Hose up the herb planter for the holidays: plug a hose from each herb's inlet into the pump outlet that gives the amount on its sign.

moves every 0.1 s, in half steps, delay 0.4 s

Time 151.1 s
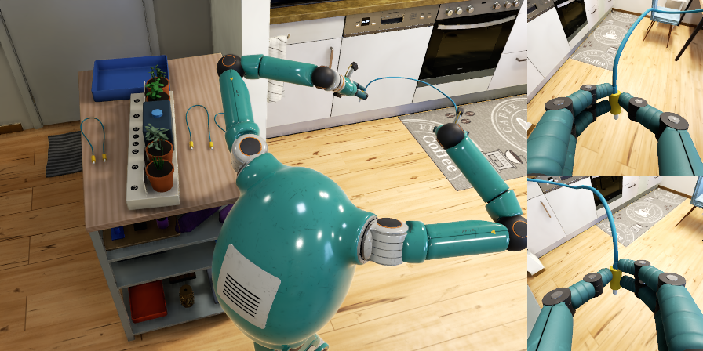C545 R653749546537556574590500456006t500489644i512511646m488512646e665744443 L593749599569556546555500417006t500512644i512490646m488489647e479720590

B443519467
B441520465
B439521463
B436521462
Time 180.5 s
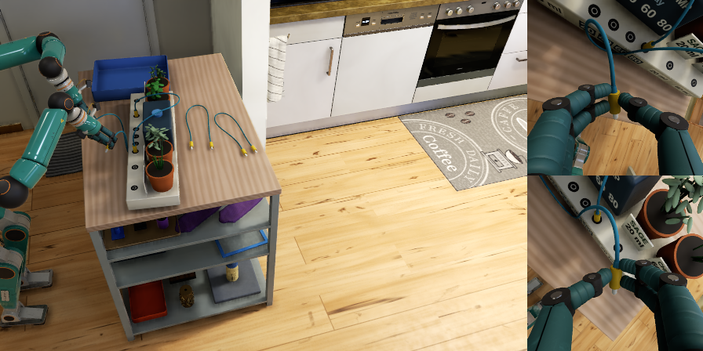C545 R374776564540587529585477453007t500488644i512512646m488512646e328756484 L351783602544590493548470418007t500511644i512488646m488488646e299748673

R501440461537538483500 L527424559531532461500
R502442463538534484500 L525426558530530462500
R502454471532526487500e483502471 L521442546526522469500
R503468480522518490500e488498478 L513460532520514479500
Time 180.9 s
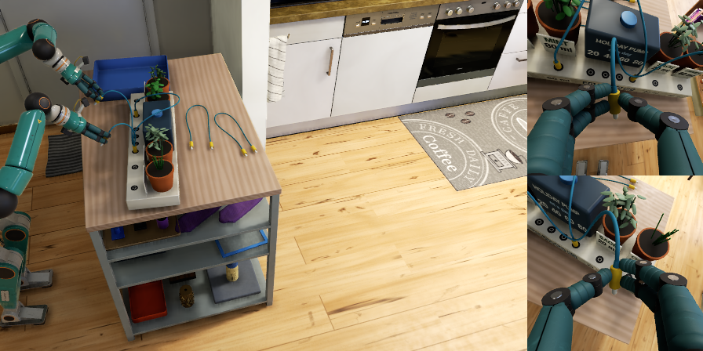C545 R375760555563571533560484421007t500488644i512512646m488512646e323756472 L358763617569572492510479403007t500511644i512488646m488488646e286739687

R502482489512508496500e495500490 L508480514512508489500
hold
R500502500500500500500
L500500500
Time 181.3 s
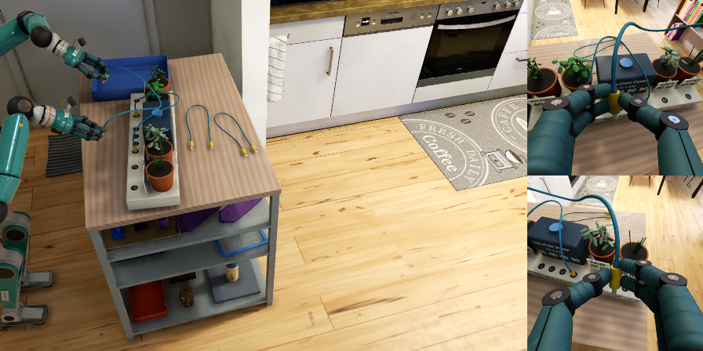C545 R376750548575556534542499409007t500488644i512512646m488512646e320756466 L363750626582557491491498400007t500511644i512488646m488488646e277736693

hold
hold
hold
hold
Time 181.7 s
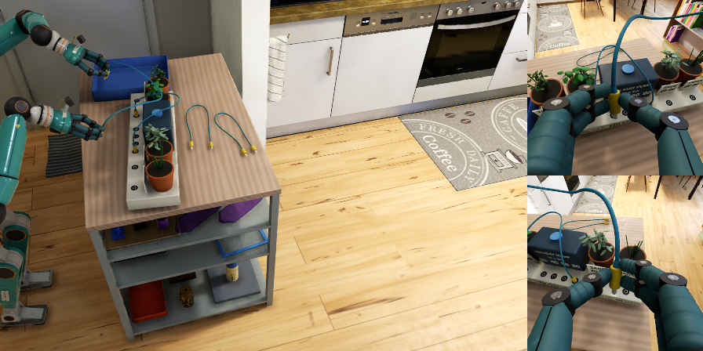C545 R376749548576555534541500409007t500488644i512512646m488512646e320756465 L363749627583555492489501401007t500511644i512488646m488487646e276736693

hold
hold
hold
hold
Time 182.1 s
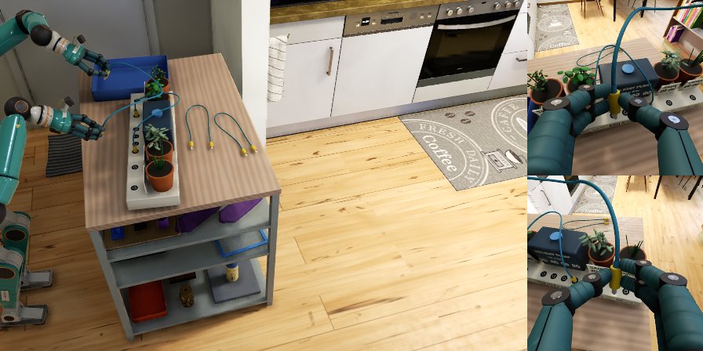C545 R376749548576555534541500409007t500488644i512512646m488512646e320757465 L363749627583555492490500401007t500511644i512488646m488488646e276736693

hold
hold
hold
hold
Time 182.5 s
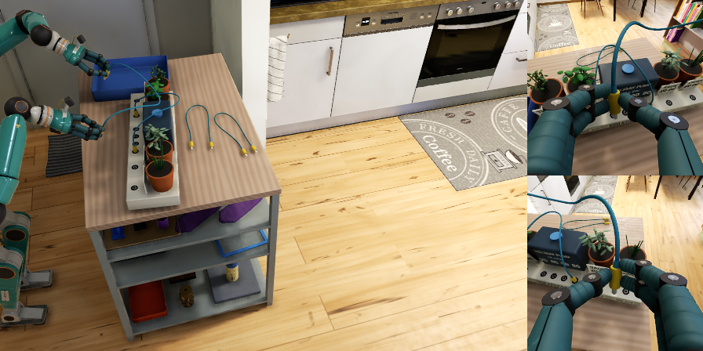C545 R376749548576555534541500409007t500488644i512512646m488512646e320757465 L363749627583555492490500401007t500511644i512488646m488488646e276736693

hold
hold
hold
hold
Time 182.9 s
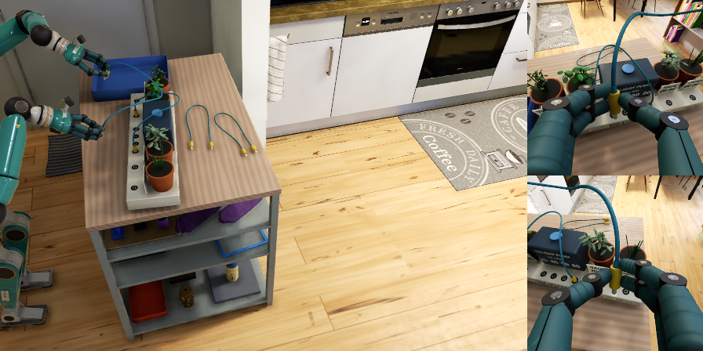C545 R376749548576555534541500409007t500488644i512512646m488512646e320757465 L363749627583555492490500401007t500511644i512488646m488487646e276736693

hold
hold
hold
hold
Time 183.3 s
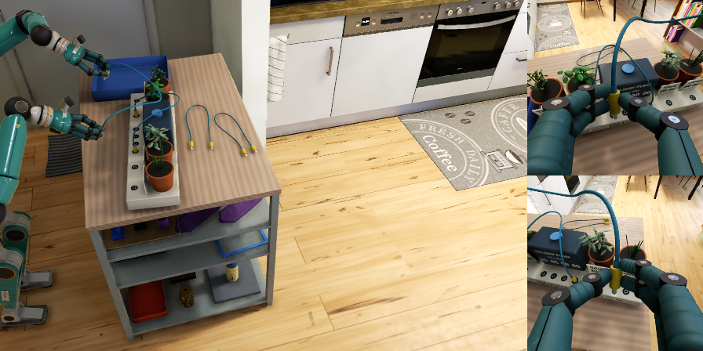C545 R376749548576555534541500409007t500488644i512512646m488512646e320757465 L363749627583555492490500401007t500511644i512488646m488488646e276736693

hold
hold
hold
hold
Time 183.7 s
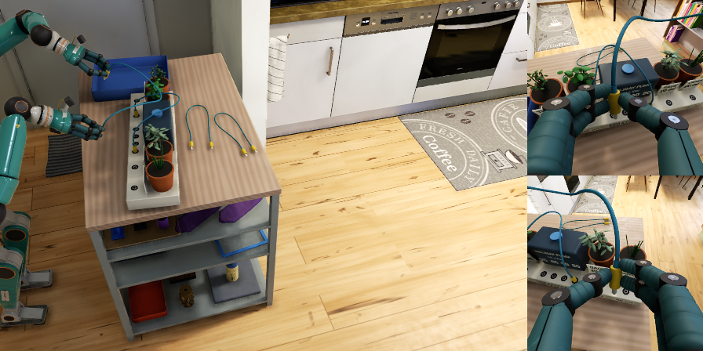C545 R376749548576555534541500409007t500488644i512512646m488512646e320757465 L363749627583555492490500401007t500511644i512488646m488488646e276736693

hold
hold
R503508521501500498500 L506512518499500497500
R508518545502498497500 L511524535499502497500
